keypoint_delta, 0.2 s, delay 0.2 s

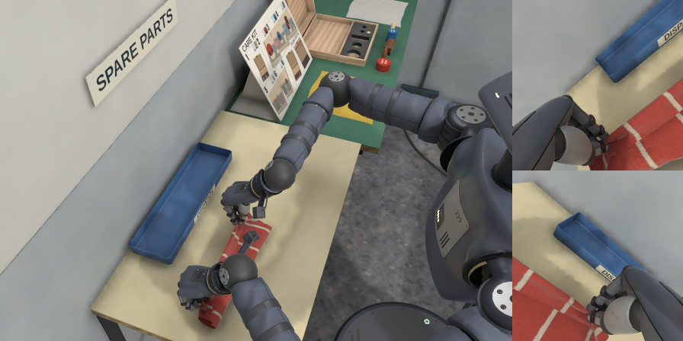R -49 953 718, 0 100 0, -95 0 30, 0, tips 15 39 125, 21 50 125, 4 48 126, -13 46 122, -28 49 109. L -122 953 502, 0 100 0, 92 0 -40, 0, tips 15 -38 125, 23 -50 126, 3 -48 126, -12 -47 122, -27 -49 109. Base. Camera 1015, 0 73 69, 100 0 0

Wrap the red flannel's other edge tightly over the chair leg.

R487527504502500499494500501t502519494i499490496m501495497r500501500l500500500 L490526504498500500498500500t502482494i498512496m501504498r500499500l499500500 B500500500
